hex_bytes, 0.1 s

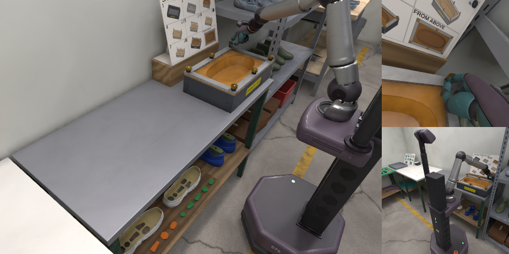R 297 559 1349, 0 100 0, -40 0 92, 0, tips 33 78 95, 27 104 123, 5 40 64, -10 38 58, -22 38 54. Base. Camera 1509, 4 64 77, 100 -7 0

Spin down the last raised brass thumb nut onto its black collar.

7EF84F802800800800FFF800800800800800800800800800800800800800800800800800800
